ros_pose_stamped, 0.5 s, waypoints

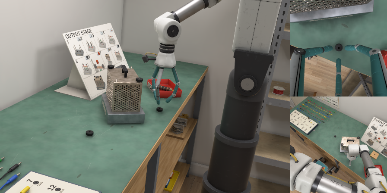R 319 -366 52, 0 0 -100, -9 -100 0, 39, tips 0 -26 199, 23 13 199, -22 13 200. Base. Camera 8 906 560, 27 -89 -36, -94 -32 9
pose: {position: {x: 0.3193, y: -0.3658, z: 0.0523}, orientation: {x: 0.999, y: -0.043, z: -0.001, w: 0.001}}
gripper: {position: 0.0388}
thumb: {thumb_x: 0.0000, thumb_y: -0.0256, thumb_z: 0.1991}
index: {index_x: 0.0226, index_y: 0.0129, index_z: 0.1993}
middle: {middle_x: -0.0223, middle_y: 0.0131, middle_z: 0.1995}
base: {forward: 0.0000, left: 0.0000, turn_left: 0.000}

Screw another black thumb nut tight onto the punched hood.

pose: {position: {x: 0.3215, y: -0.3637, z: 0.0158}, orientation: {x: 1.000, y: -0.026, z: 0.001, w: 0.001}}
gripper: {position: 0.0389}
thumb: {thumb_x: 0.0000, thumb_y: -0.0250, thumb_z: 0.1994}
index: {index_x: 0.0215, index_y: 0.0124, index_z: 0.1993}
middle: {middle_x: -0.0214, middle_y: 0.0122, middle_z: 0.1995}
